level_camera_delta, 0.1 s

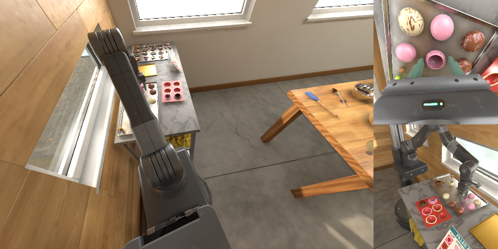R -341 656 754, 0 100 0, 86 0 51, 62. Base. Camera 692, 0 83 56, 100 0 0

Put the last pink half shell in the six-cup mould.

R500500500500500500484 B500500500
